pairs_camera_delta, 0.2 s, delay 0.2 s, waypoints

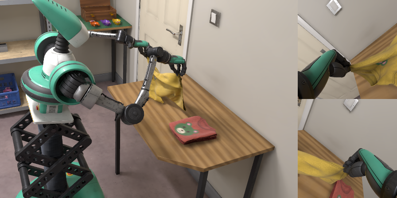R 159 -141 1742, 26 75 61, 82 -50 28, 0, tips 13 38 125, 21 51 126, 3 50 126, -13 47 121, -28 49 109. L -9 -266 2050, 30 72 62, -89 45 -9, 0, tips 13 -45 123, 22 -52 126, 3 -45 123, -13 -47 122, -28 -49 110. Base. Camera 1799, 5 -86 -51

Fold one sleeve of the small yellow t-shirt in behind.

R: position x=-30 y=+38 z=+11 rotation rx=+0.1 ry=+0.1 rz=+0.0 thumb thumb_x=+8 thumb_y=+46 thumb_z=-27 index index_x=-3 index_y=-27 index_z=-14 middle middle_x=+2 middle_y=-13 middle_z=-7 ring ring_x=+0 ring_y=+0 ring_z=+0 little little_x=+0 little_y=+0 little_z=+0 | L: position x=-29 y=+29 z=+4 rotation rx=-0.5 ry=-0.1 rz=+0.6 thumb thumb_x=+8 thumb_y=-40 thumb_z=-26 index index_x=-4 index_y=+28 index_z=-14 middle middle_x=+2 middle_y=+9 middle_z=-5 ring ring_x=+0 ring_y=+0 ring_z=+0 little little_x=+0 little_y=+0 little_z=+0 | base forward=+0 left=+0 turn_left=+0.0
